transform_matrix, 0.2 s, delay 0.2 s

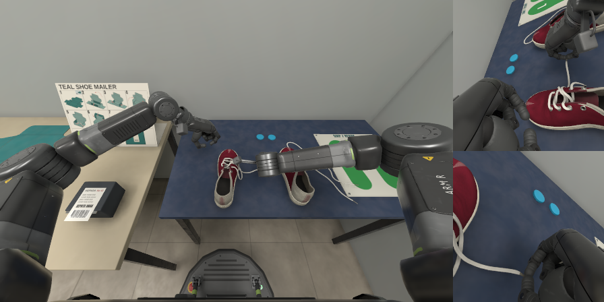R 479 -158 32, 1 -10 -99, 97 -24 3, 0, tips 18 40 107, 19 52 109, 6 44 67, -10 40 60, -21 39 54. L 502 73 166, -8 -4 -100, -47 88 0, 4, tips 17 -33 106, 18 -62 108, 6 -43 74, -10 -41 66, -21 -39 60. Base. Head 0 46. Camera 101 0 601, 65 0 -76, 0 -100 0
right matrix: 0.238 0.971 0.007 0.479 0.966 -0.236 -0.103 -0.158 -0.099 0.031 -0.995 0.032; gripper: 0.000; thumb: 0.018 0.040 0.107; index: 0.019 0.052 0.109; middle: 0.006 0.044 0.067; ring: -0.010 0.040 0.060; little: -0.021 0.039 0.054
left matrix: -0.880 -0.469 -0.075 0.502 -0.467 0.883 -0.039 0.073 0.085 0.001 -0.996 0.166; gripper: 0.004; thumb: 0.017 -0.033 0.106; index: 0.018 -0.062 0.108; middle: 0.006 -0.043 0.074; ring: -0.010 -0.041 0.066; little: -0.021 -0.039 0.060
base: 0.000 0.000 0.000
head: -0.001 0.800

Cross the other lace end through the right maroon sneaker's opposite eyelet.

right matrix: -0.038 0.998 0.049 0.501 0.976 0.048 -0.210 -0.155 -0.212 0.040 -0.976 0.056; thumb: 0.019 0.045 0.104; index: 0.020 0.047 0.105; middle: 0.006 0.044 0.066; ring: -0.011 0.042 0.058; little: -0.021 0.041 0.053
left matrix: -0.880 -0.469 -0.075 0.502 -0.467 0.883 -0.039 0.073 0.084 0.000 -0.996 0.166; thumb: 0.017 -0.034 0.106; middle: 0.006 -0.043 0.073
